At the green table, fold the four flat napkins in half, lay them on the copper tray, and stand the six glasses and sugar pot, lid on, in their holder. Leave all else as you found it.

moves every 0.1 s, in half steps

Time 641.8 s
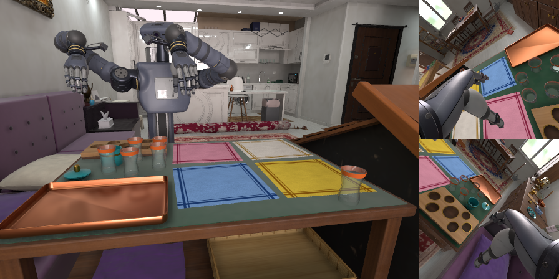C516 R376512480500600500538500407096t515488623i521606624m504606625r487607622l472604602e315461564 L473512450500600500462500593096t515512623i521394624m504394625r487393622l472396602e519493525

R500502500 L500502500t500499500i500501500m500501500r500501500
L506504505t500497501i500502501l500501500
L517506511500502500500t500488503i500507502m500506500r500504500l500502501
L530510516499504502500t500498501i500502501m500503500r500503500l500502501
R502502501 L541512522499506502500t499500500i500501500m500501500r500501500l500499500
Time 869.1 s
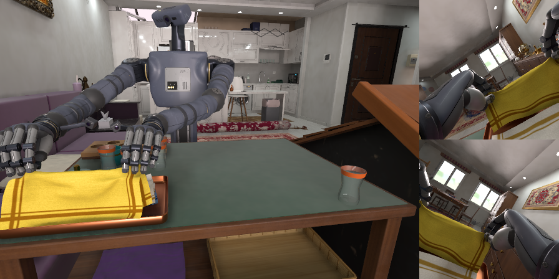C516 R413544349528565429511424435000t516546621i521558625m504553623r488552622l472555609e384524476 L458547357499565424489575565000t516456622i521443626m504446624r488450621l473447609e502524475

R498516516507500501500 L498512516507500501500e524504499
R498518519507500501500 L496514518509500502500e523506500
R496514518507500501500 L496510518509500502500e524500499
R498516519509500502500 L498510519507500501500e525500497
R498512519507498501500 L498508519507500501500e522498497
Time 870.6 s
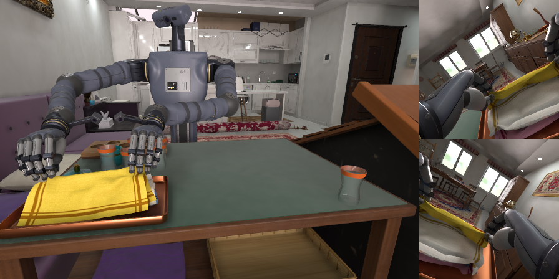C516 R411553366526579445513441421000t516546621i521558625m504553623r488552622l472555609e361511481 L455553374496580440487559580000t516456622i521443626m504446624r488450621l473447609e516528475

R498510522509500502500e486462502 L497506520509500502500
R498508519507500501500e488468503 L498506519507500501500
R498510516507500501500 L498506516507500501500
R497508513507500501500 L498506512
R498506509 L498504509503500500500
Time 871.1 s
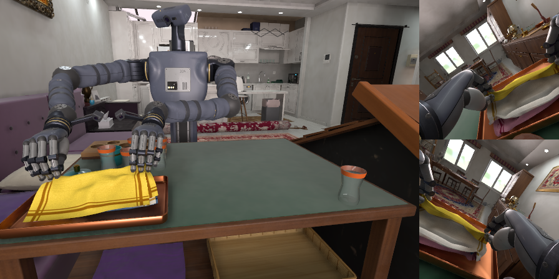C516 R410556371525583451513447416000t516546621i521558625m504553623r488552622l472555609e359504482 L454554379495584445486554583000t516456622i521443626m504446624r488450621l473447609e518529476

R499504504 L498502506502500501500
hold
hold
hold
hold
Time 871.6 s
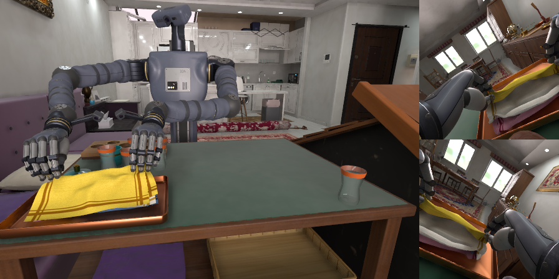C516 R410556372525584451514447416000t516546621i521558625m504553623r488552622l472555609e358504482 L454554379495584446486553584000t516456622i521443626m504446624r488450621l473447609e518529476

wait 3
Rt501509497i500489497 Lt501488495i499512496m500502499r500499501l499500500
R500500503t500499500i500496499m500505501r500506500l499506500 L502502501t500498498i499504498m500496500r499493501l499494501
Rt500486502i500506499m500510501r500512500l500509500 Lt499511501i499494499m500489501r500489500l499490500
Rt499480503i500510500m500514502r500515500l499512500 Lt499518502i500489500m500486502r500486500l500487500
R499502502502500501500t499482503i500511501r500510500l500508500 Lt500518502i500488500r501491499
Rr500506500l500508500 L499502502t500510501r500492500l501492500
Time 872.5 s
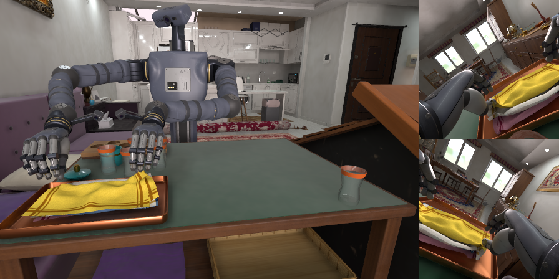C516 R410556372525584451514447416022t515529624i521566625m504567625r487567622l472566609e358503482 L454554379495584446486553584023t515472624i521434625m504433625r488436622l472434610e518529476

R500500503t500496500r500502500 L500500503i500498500m500499500l501495500
L500500503503500500500i500499501
R500500503 Lr500498500
R500498503503500500500t500497500i500503500m500503500r500503500l500503500 L499498504502500501500t500502500i500498500m500497500r500497500l500497500
R501490508507498501500 L498494509504500501500
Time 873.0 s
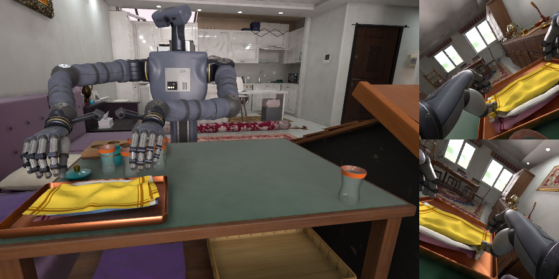C516 R409555373525584452514448415029t515525624i521569626m504569626r487569622l472572609e358502482 L454554380494585447486552584029t515475624i521431626m504431625r488430622l473429610e519529476

R502484514509498502500t500497501i500504500m500504500r500504500l500503500 L498488512509500502500t500504500i500497500m500496500r500496500l500496500
R498482516510500503500t500497501i500503500r500503500l500503500 L499484514512500502500i500497500m500497500l500497500
R496482515512500502500t500497500i500503500m500503500r500503500l500503500 L499484514512500502500t500504500i500496500m500497500r500496500l500496500
R498478512513500503500t500496500i500503500m500504500r500503500l500504500 L503480512513500500500t500504500i500496500m500497500r500497500l500496500e507476491
R500476510515500504500t500498500m500502500l500502500 L507476511513500500500t500504500i500496500m500497500r500497500l500496499
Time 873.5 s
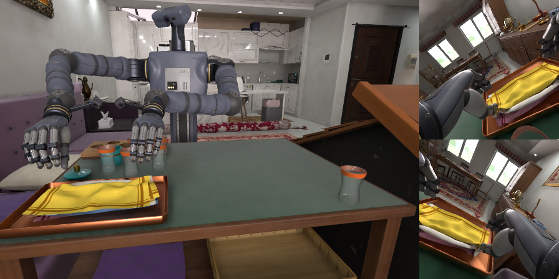C516 R409550377523589461515457411039t514520625i521574626m504574626r487575622l472577609e359486481 L454549384493590456485543589040t515481624i521426625m504426625r488425622l473423610e520526475

R501476508513500503500t501495500i500505500m500504500r500504500l500504500 L507478508513500500500t500504500i500496500m500496500r500496500l500496499
R499480504512502504500 L509480505513498500500l500497500
R496482502512502504500e539438495 L508480503511498499500
R497484500e526458500 L506486502508500499500
R502492501e509482502
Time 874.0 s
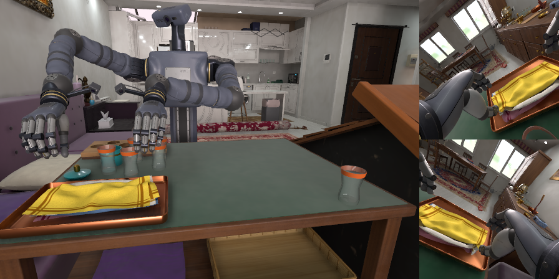C516 R408544378520593470516467407048t515515625i521579626m504578626r487578622l472581609e368470480 L456544386494594465485533593047t515484624i521422625m504422625r488421622l473419609e520522473

R502500501502500501500e495500503
Re486510504 L500502500
R502504501e481516505
Re475526506
Re474530507
